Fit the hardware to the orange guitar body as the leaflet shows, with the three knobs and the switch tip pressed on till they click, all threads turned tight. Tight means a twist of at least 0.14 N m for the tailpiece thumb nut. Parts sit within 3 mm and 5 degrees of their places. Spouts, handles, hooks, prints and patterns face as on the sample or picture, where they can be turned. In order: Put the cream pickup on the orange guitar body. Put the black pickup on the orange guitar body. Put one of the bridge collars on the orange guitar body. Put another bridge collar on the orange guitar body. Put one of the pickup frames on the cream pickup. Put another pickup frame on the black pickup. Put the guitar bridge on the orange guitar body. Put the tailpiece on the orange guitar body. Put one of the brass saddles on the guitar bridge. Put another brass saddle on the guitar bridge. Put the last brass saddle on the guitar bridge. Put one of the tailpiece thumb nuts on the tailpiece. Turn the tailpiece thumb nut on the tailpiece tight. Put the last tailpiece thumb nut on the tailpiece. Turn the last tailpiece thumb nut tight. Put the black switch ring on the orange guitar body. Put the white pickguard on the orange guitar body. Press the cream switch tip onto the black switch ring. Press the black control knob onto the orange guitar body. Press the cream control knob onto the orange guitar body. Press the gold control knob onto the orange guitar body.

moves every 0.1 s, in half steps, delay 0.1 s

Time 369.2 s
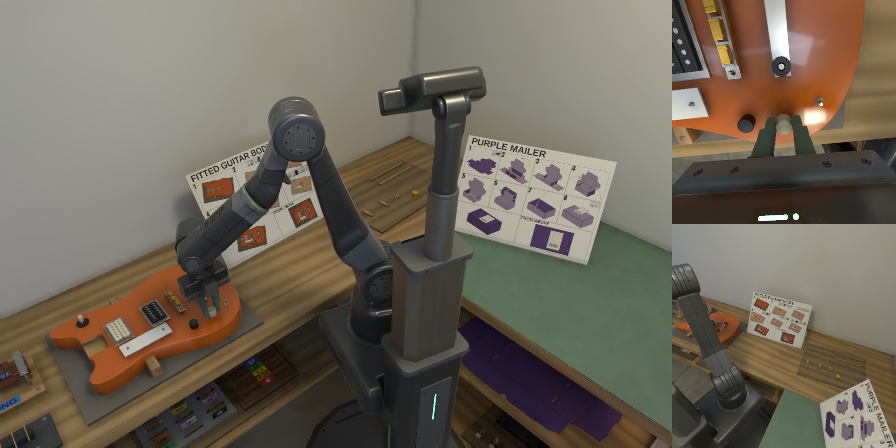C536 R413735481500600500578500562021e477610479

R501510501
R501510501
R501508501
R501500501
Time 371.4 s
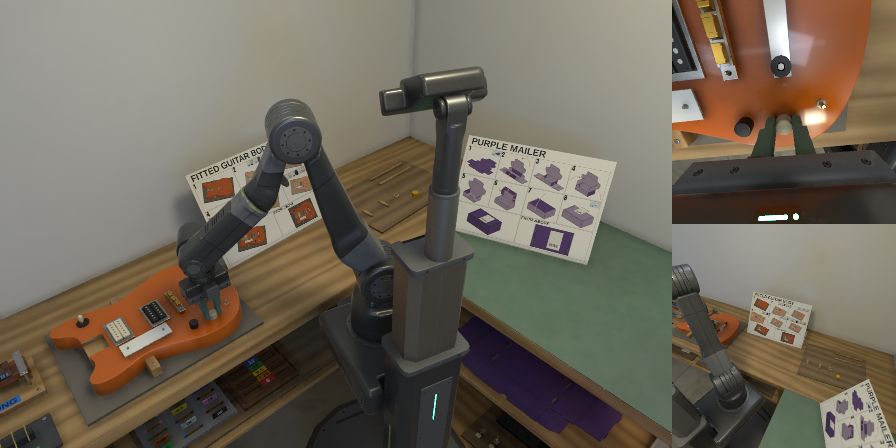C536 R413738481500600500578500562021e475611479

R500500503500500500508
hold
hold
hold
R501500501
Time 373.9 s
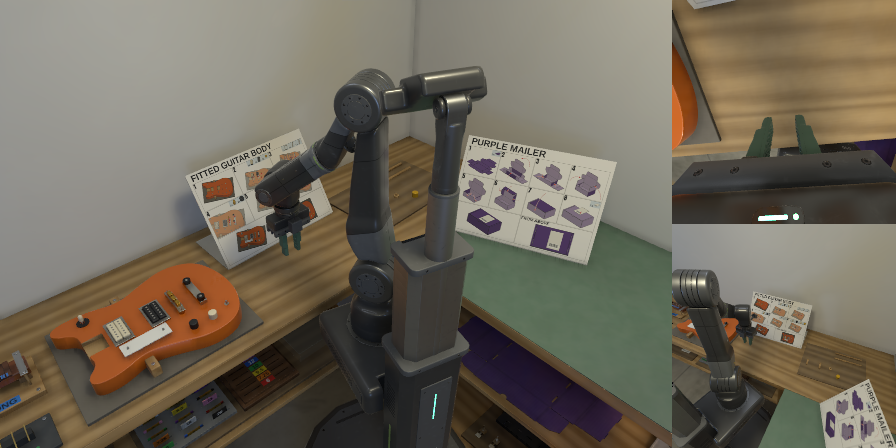C536 R462727532500600499578501562029e511602491

R573500579
R573500579
R573498579
R575498578
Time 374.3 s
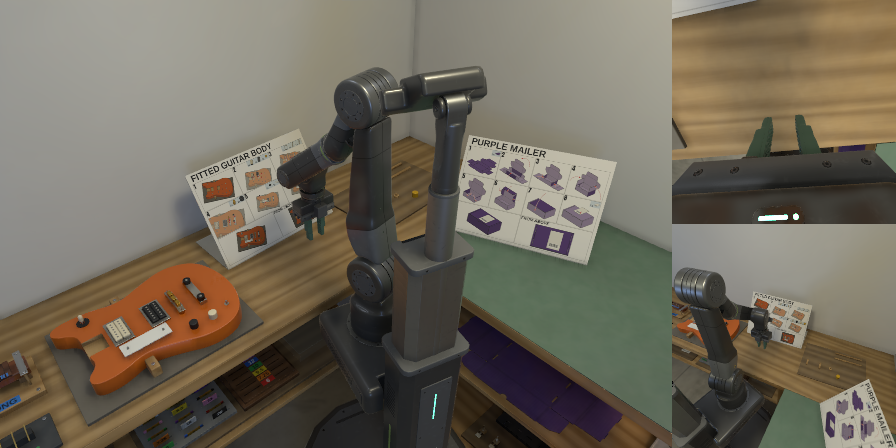C536 R478727549499600499578501562029e512602494

R575500578
R573500579
R573500579
R575500578
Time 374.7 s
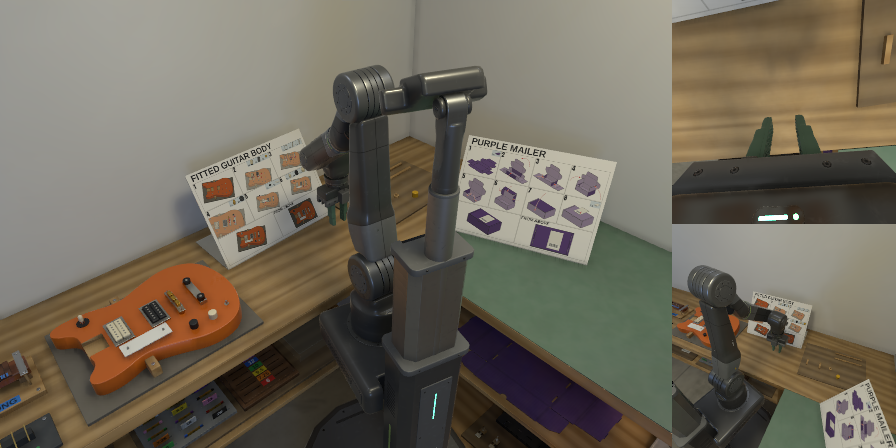C536 R495727566499600499578501562029e511603501

R575500578
R573500579
R573500579
R575500578
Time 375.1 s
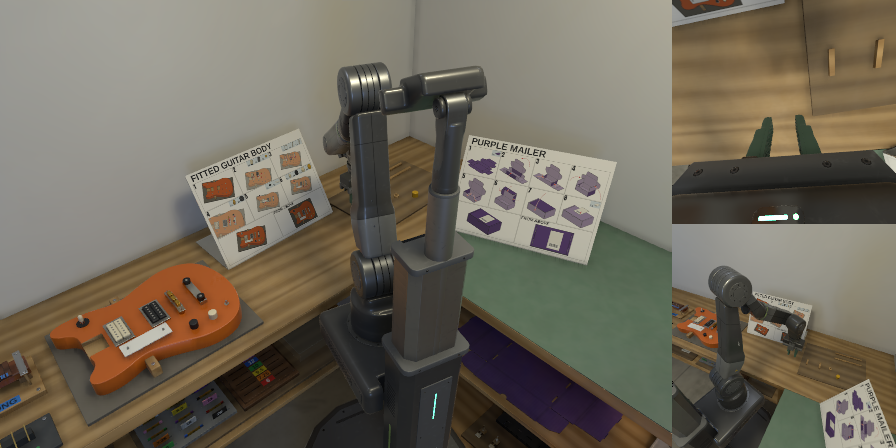C536 R511727583499600499578501562029e511605513

R573500576
R573500576
R572498578
R573498576
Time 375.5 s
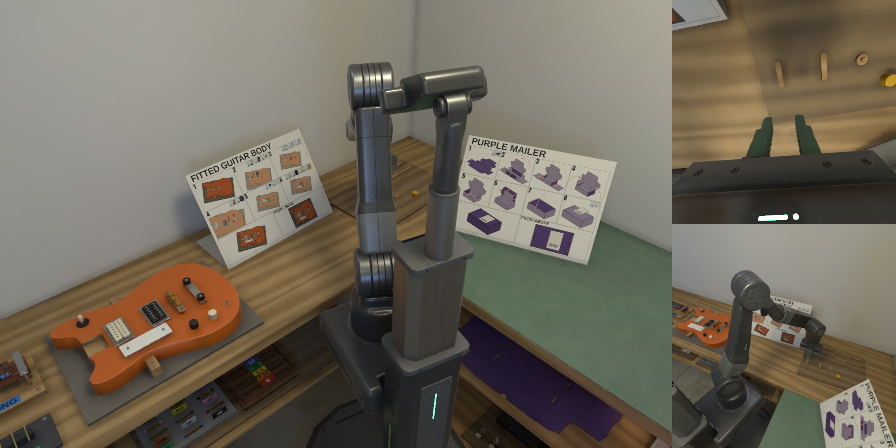C536 R527727599500600499578501562029e515609527

R574500574
R574500574
R572500575
R571510574
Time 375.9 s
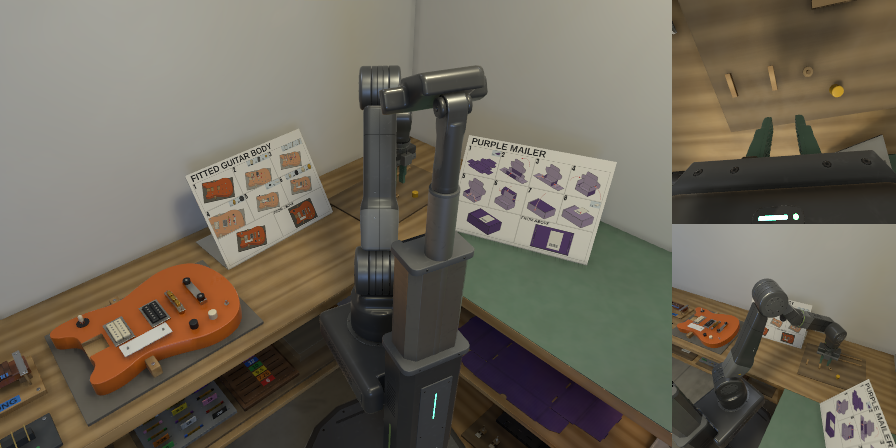C536 R543727616500600499578501562029e521616541

R569524569
R558542558
R542554543
R521544522
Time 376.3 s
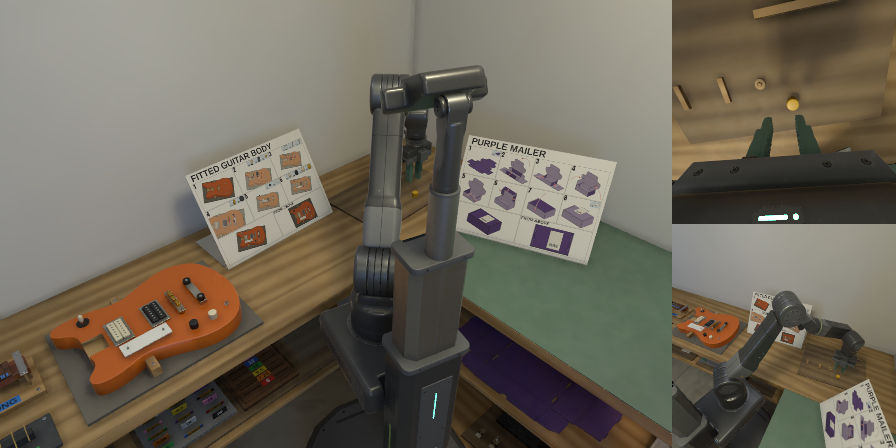C536 R557734631500600499578501562029e529626556

R507524504
R500506497
hold
R499500499
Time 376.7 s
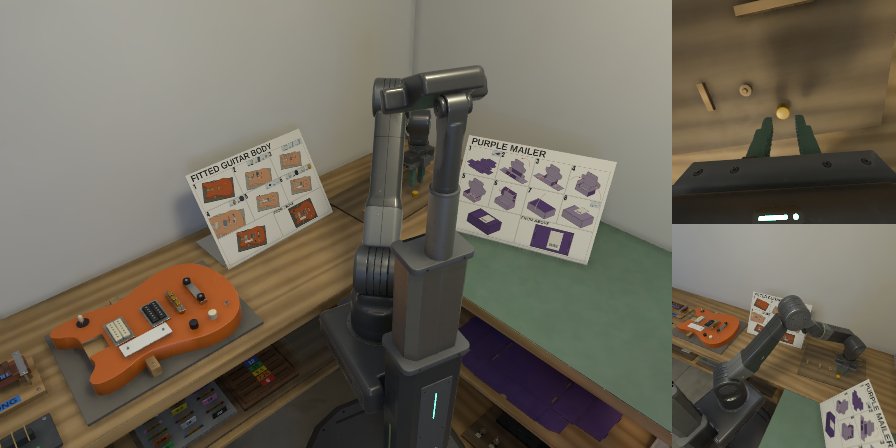C536 R559739633500600500578500562029e530630560

hold
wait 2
R499496496
R497496494
hold
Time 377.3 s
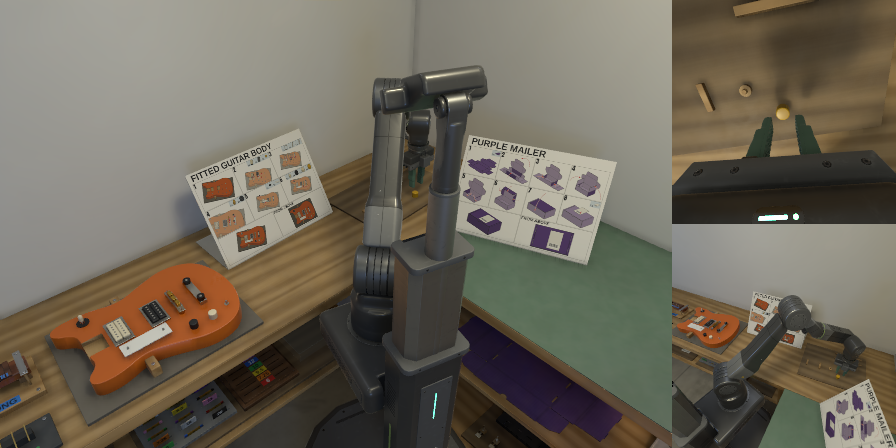C536 R559739633500600500578500562029e530630560

hold
hold
R499498496
hold
hold
R499498499
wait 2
R500502497
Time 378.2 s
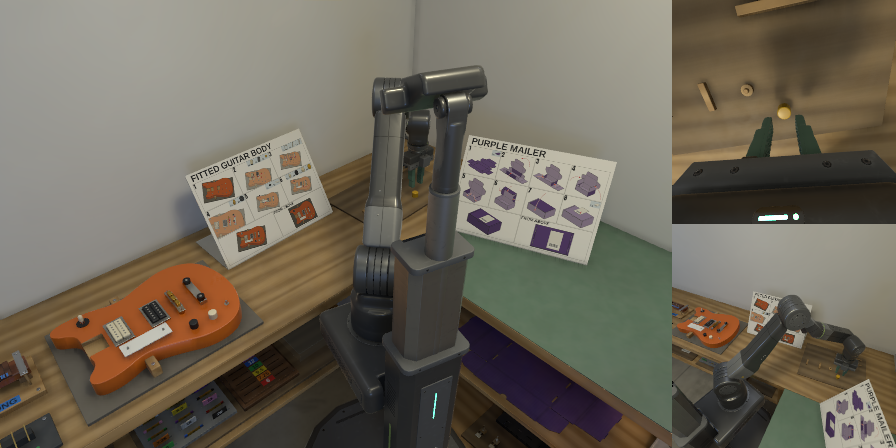C536 R559739632500600500578500562029e530630560

R500508497
R500520497
R497530497
R499536499
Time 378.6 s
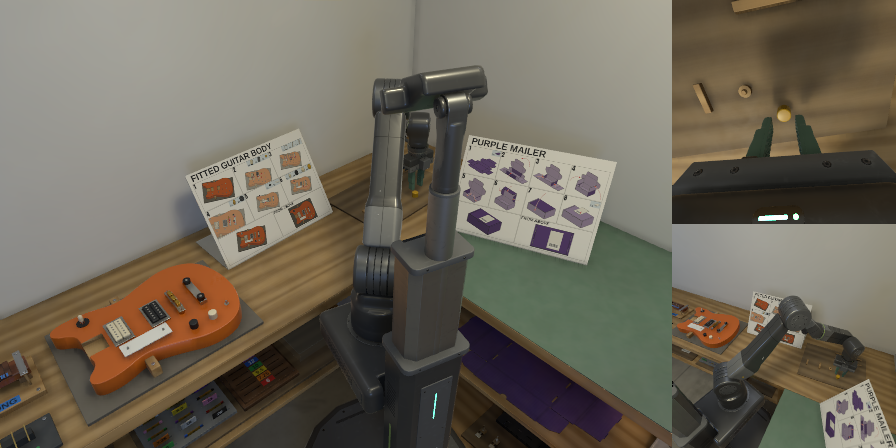C536 R559743632500600500578500562029e530631561

R499534499
R499524499
R500512497
R500502497
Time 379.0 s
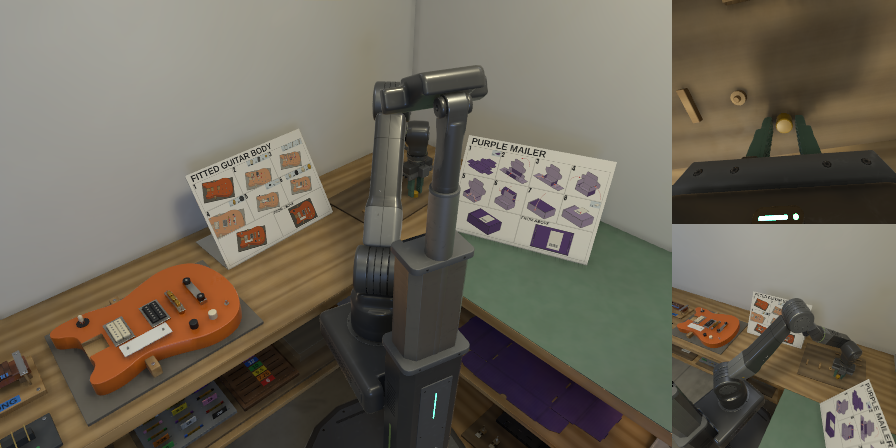C536 R559749632500600499578500562029e531634564

hold
R499498499
hold
R499498499500500500471
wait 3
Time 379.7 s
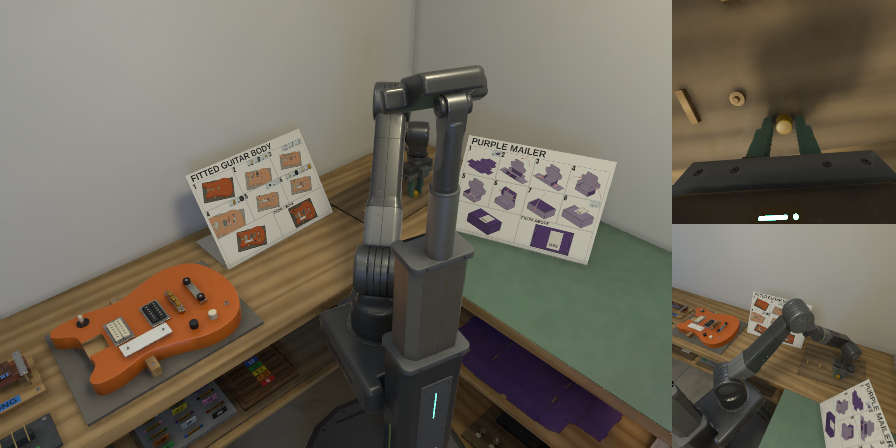C536 R559750632500600499578500562023e531634565

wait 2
R500496497
R500486497
R497472497
R497442497
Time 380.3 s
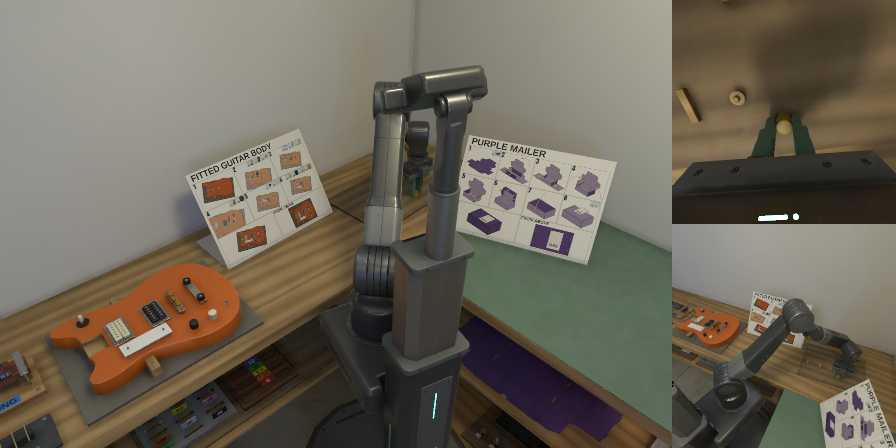C536 R559749632500600499578500562020e531634564

R494418494
R482412478
R463422461
R443448441
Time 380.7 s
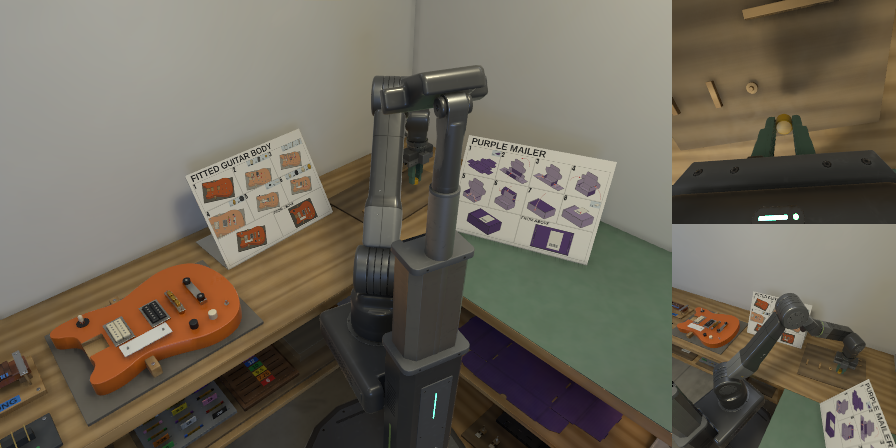C536 R557734631500600500578500562020e529627556

R429476429500500500500
R424492424
R424498421
R424500421
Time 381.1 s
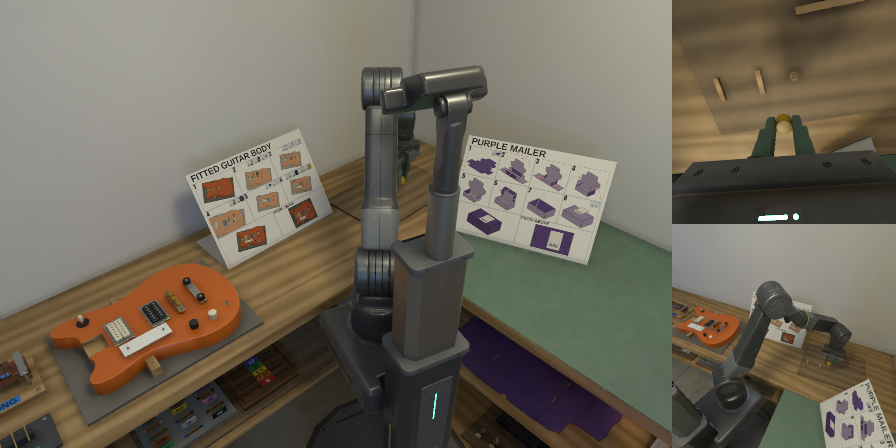C536 R543727617500600500578500562020e522616542

R424498421
R424498421
R424498421
R424498424
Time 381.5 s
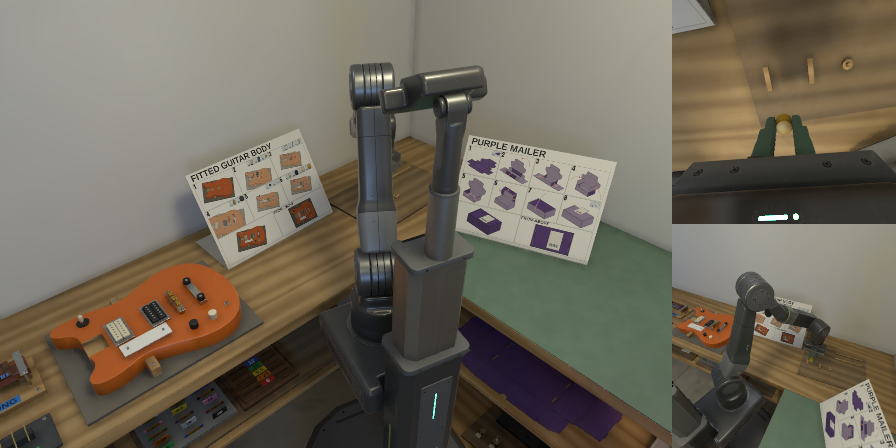C536 R526727600501600500578499562020e515609529

R424498424
R424500424
R425500422
R425498422
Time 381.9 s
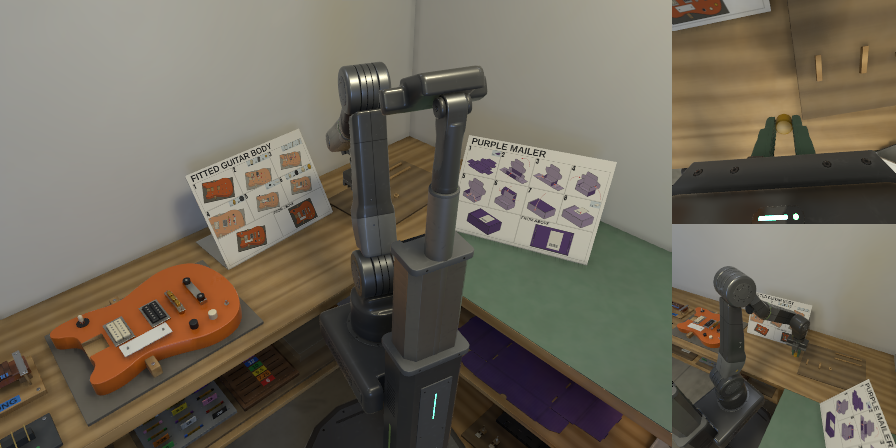C536 R509727583501600500578499562020e511605515

R424498424
R424500424
R424500424
R424498424
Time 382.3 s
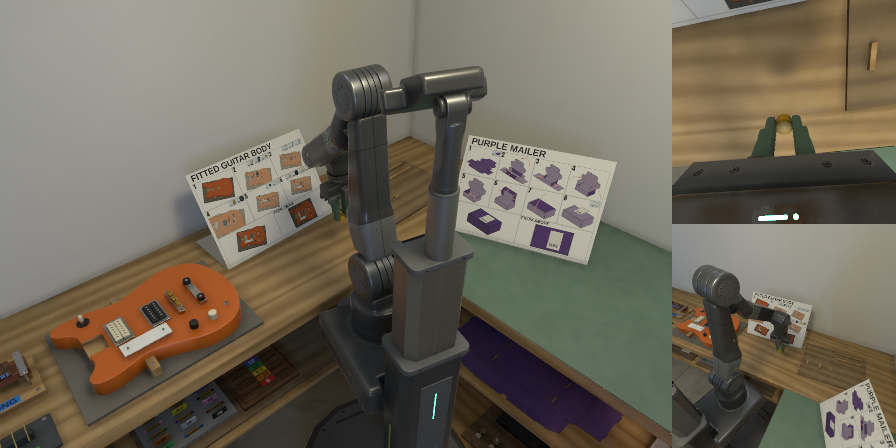C536 R493727566501600500578499562020e510603503

R424498424
R424500424
R424500424
R422498425
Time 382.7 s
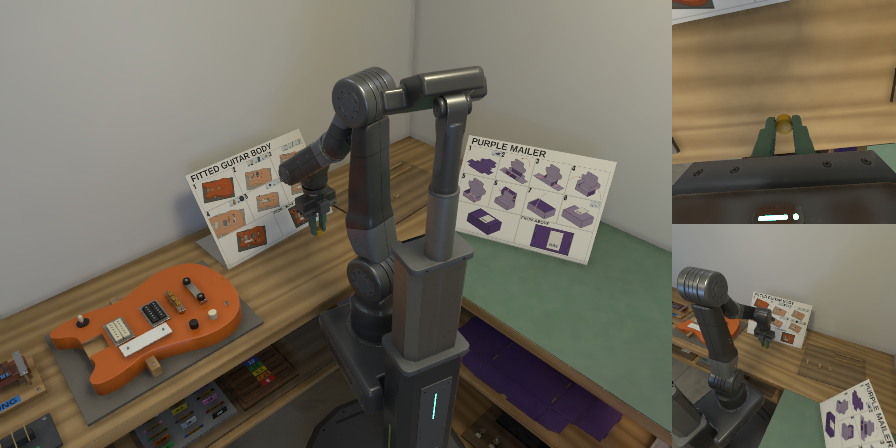C536 R476727549501600500578499562020e511602495

R421500424
R421500424
R422500425
R422500425
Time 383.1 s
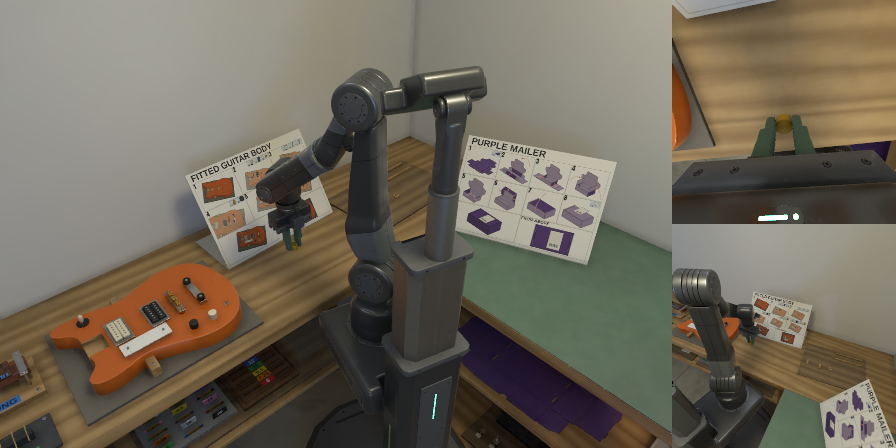C536 R459727533501600501578499562020e510602492

R422498425
R421498424
R421500424
R421500424
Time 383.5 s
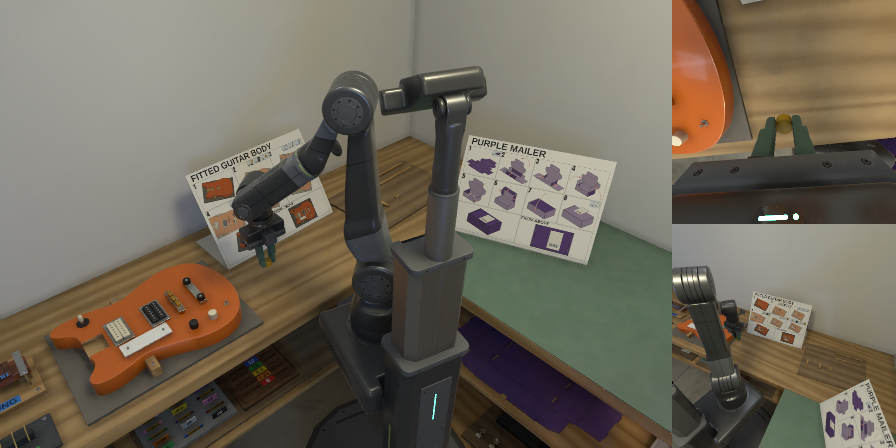C536 R443727516501600501578499562020e503603490

R422502425
R425512428
R432524435
R453530454
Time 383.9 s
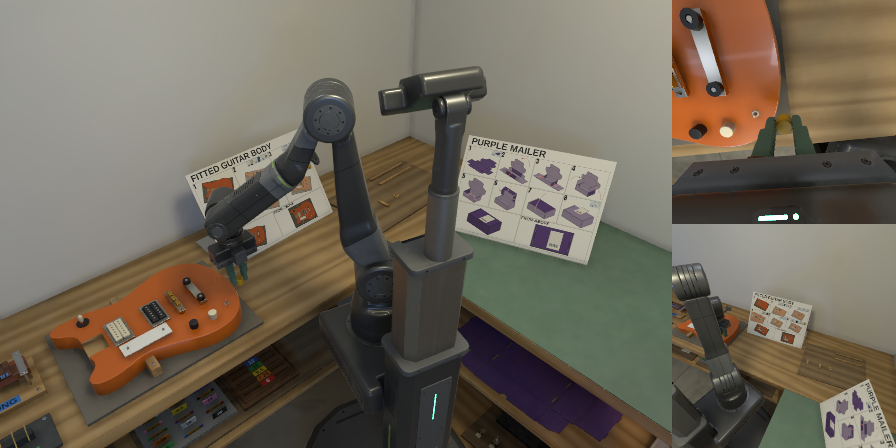C536 R426728499501600500578499562020e491605486

R474526475
R490514493
R497504500
hold
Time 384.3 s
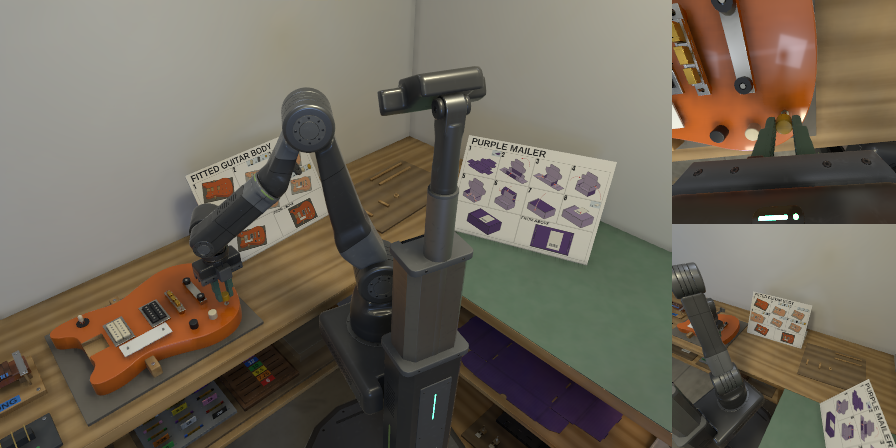C536 R419733493500600500578500562020e483608484

hold
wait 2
R504500504
hold
hold
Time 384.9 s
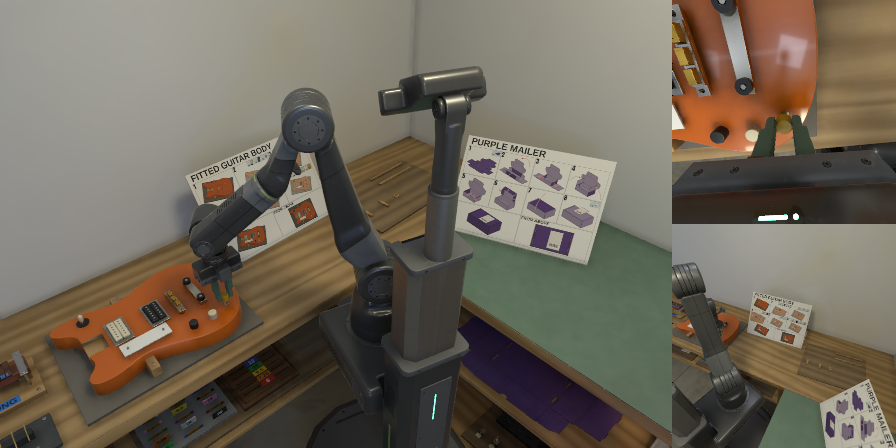C536 R419733493500600500578500562020e483608484

hold
R501502501
R501504501
R501506501
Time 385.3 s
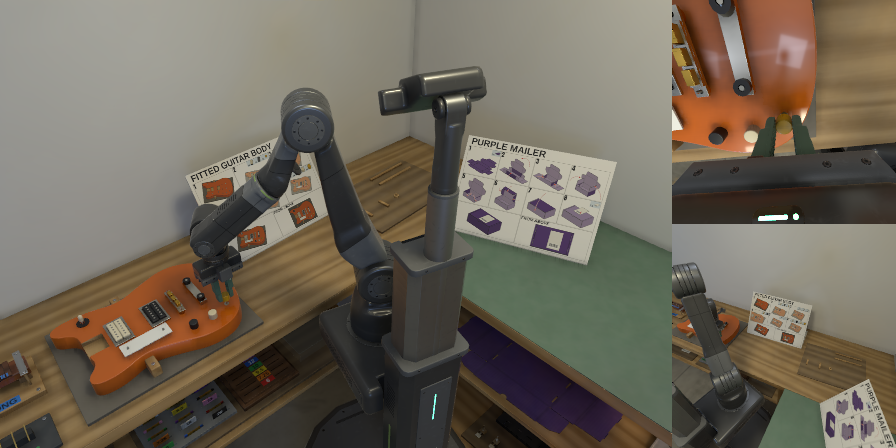C536 R419734493500600500578500562020e482608484

R501508501
R501510501
R501508501
R503508500
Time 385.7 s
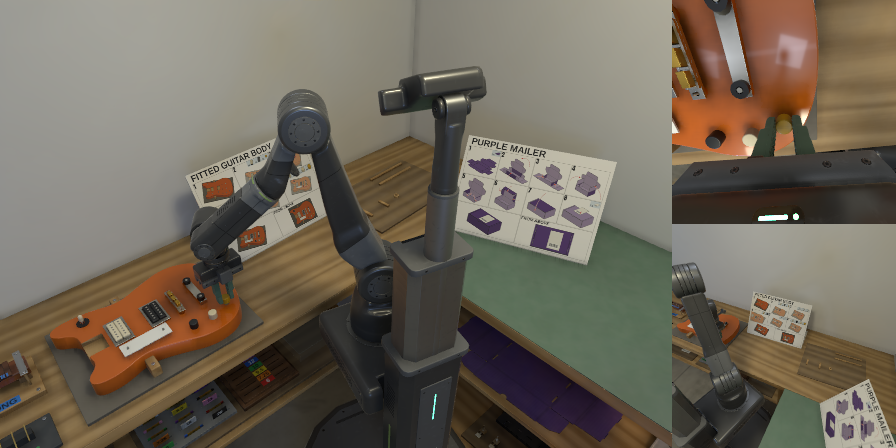C536 R419736493500600500578500562020e481608484

R503510500
R501508501
R501504501
R501500501
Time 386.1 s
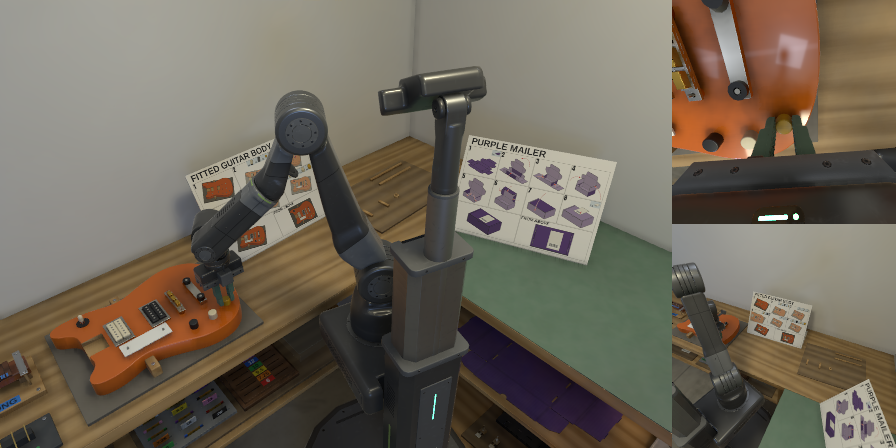C536 R419737493500600500578500562020e479609484

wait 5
R503504500
R503510500
R503514500
R503518500
R503520500
R501520501
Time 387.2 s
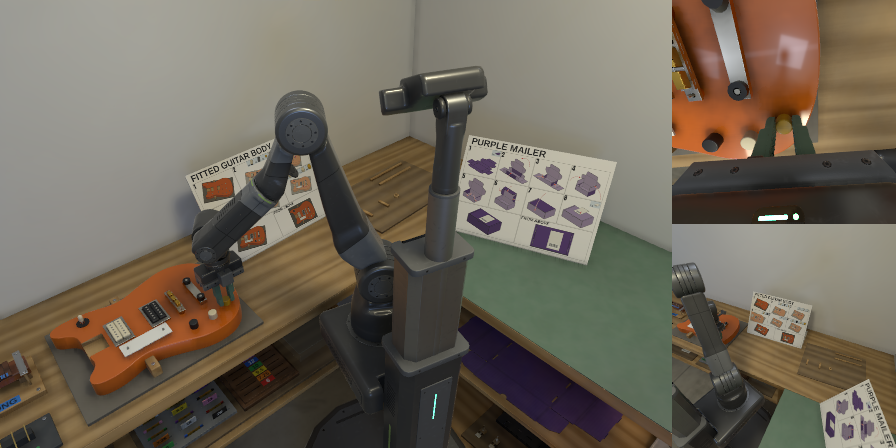C536 R419738493500600500578500562020e479609484

hold
hold
R501512501
R501506501
R501502501
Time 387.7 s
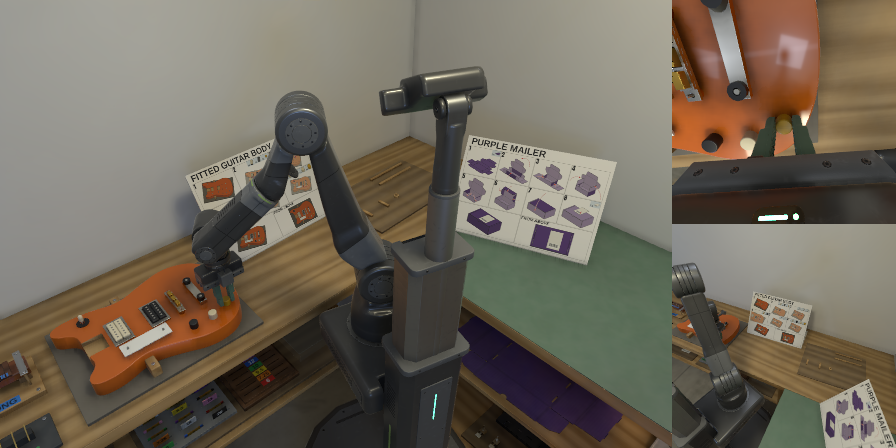C536 R419738493500600500578500562020e479609484

R501500501500500500510
R501500501500500500509
hold
hold
R503496500
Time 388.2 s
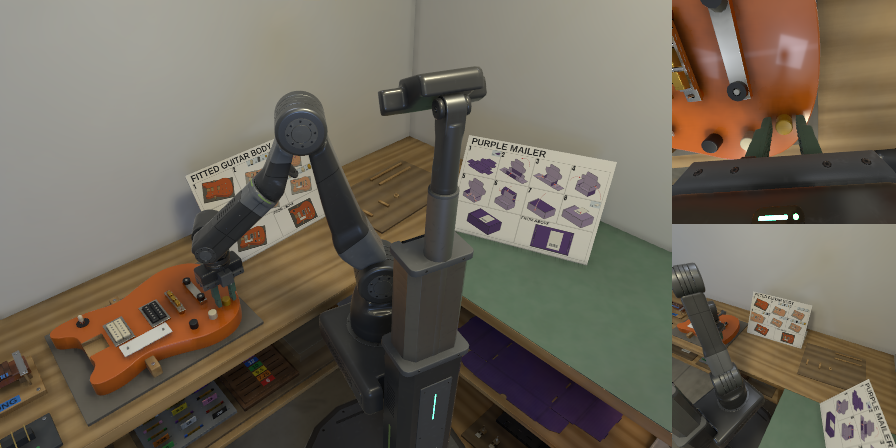C536 R419738493500600500578500562029e479609484

R503486500
R501472501
R497448500
R490426496
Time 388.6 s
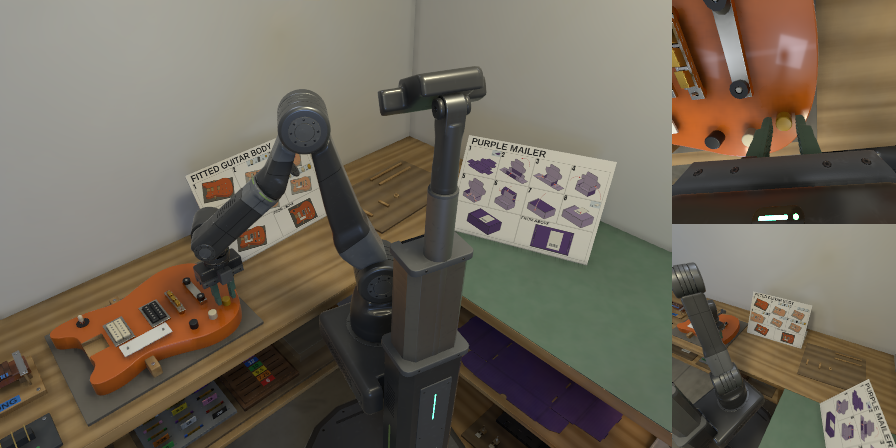C536 R419735493500600500578500562029e481608484

R478422488
R462428481500500500540
R451432478500500500540
R447432476500498500540
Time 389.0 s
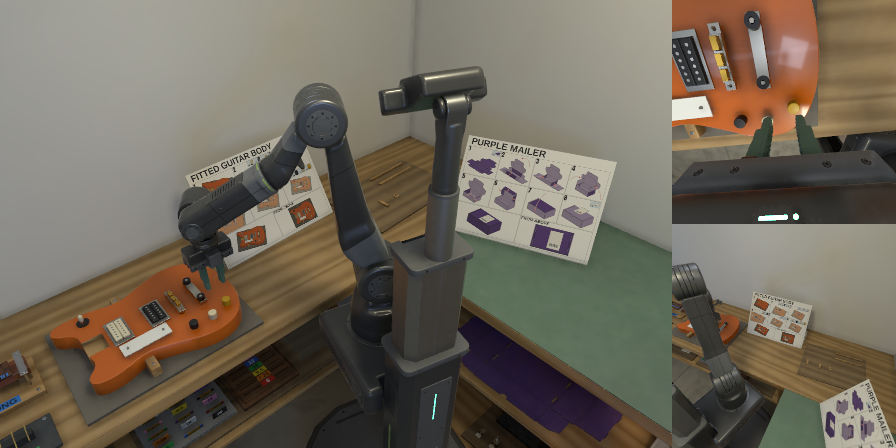C536 R414719491500600500578500562029e489606484

R445432475500498500540
R445432475500500500540
R447432476500500500540
R447432476500498500540
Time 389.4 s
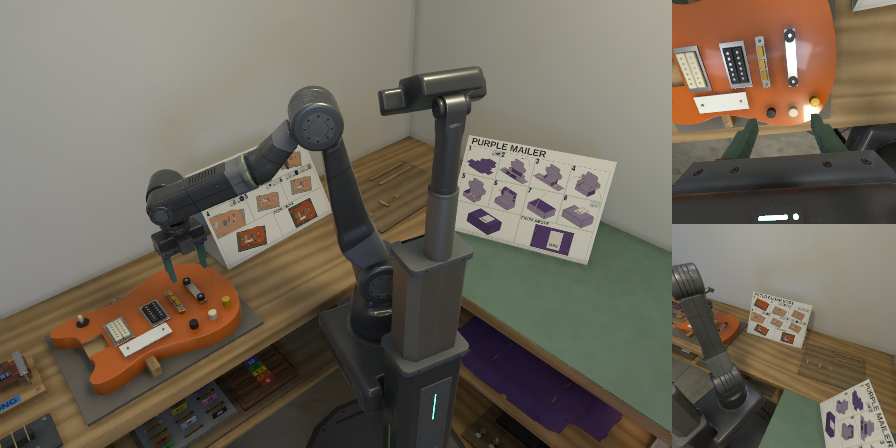C536 R402704485500600500578500563069e486607483

R445432475
R445432475
R445432475
R448432475
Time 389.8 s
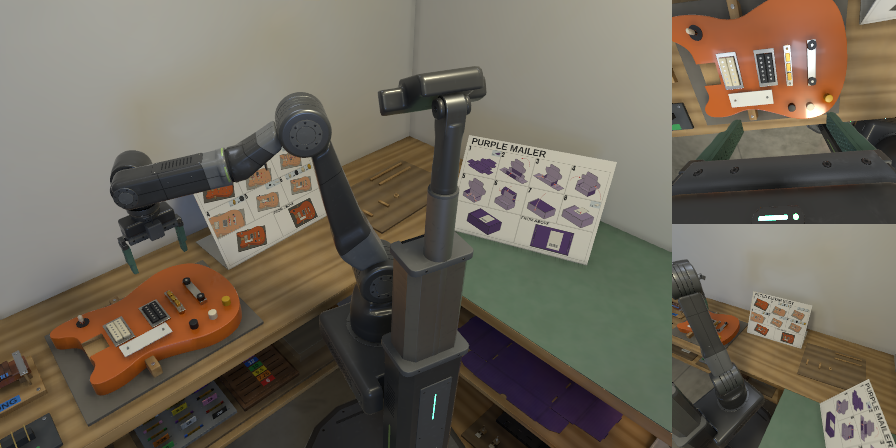C536 R390689479500600501577499563109e480609480

R450436476499498501500
R455442479
R471460487
R486478494500500500500
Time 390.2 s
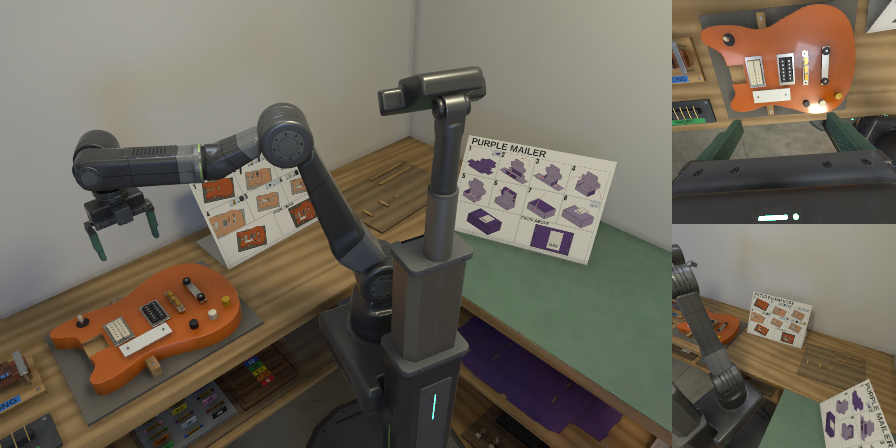C536 R378675474500600500577500564109e471613478

R496492499
hold
R501500501
hold
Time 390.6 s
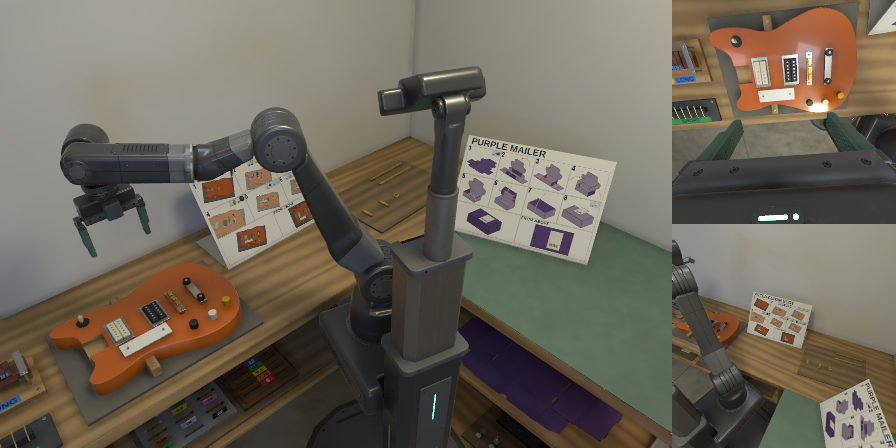C536 R376672473500600500577500564109e469614477

hold
hold
hold
hold
